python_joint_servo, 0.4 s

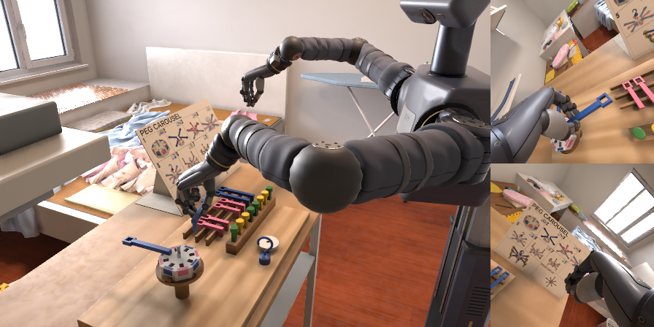R joints 118 67 -104 118 65 -73 63, 546 -306 1147, 14 -2 -99, 98 -16 14, 0, tips 14 39 123, 21 48 125, 4 50 125, -12 51 122, -28 53 109. L joints 99 47 -102 108 60 -71 67, 577 195 1025, -3 9 -100, -100 0 3, 7, tips 15 -36 124, 24 -59 125, 6 -58 125, -10 -41 57, -22 -42 51. Torso joints 728. Base. Camera 328 914 1486, 17 -89 -41, -98 -19 0
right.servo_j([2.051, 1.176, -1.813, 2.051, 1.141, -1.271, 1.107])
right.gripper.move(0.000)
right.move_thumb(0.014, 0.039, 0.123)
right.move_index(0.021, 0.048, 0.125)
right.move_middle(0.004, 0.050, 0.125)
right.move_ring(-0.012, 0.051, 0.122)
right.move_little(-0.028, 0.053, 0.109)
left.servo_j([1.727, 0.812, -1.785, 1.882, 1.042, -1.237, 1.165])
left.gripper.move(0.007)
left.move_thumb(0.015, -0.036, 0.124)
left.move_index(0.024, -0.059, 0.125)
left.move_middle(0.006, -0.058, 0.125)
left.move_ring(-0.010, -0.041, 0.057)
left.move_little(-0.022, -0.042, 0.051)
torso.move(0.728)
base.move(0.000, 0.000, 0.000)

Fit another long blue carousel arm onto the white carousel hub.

right.servo_j([2.052, 1.178, -1.813, 2.051, 1.141, -1.271, 1.106])
right.move_thumb(0.014, 0.042, 0.122)
right.move_index(0.021, 0.050, 0.125)
right.move_ring(-0.012, 0.052, 0.122)
left.servo_j([1.694, 0.938, -1.786, 1.848, 1.132, -1.051, 0.785])
left.gripper.move(0.000)
left.move_thumb(0.017, -0.049, 0.120)
left.move_index(0.023, -0.053, 0.123)
left.move_middle(0.006, -0.053, 0.123)
left.move_ring(-0.010, -0.043, 0.056)
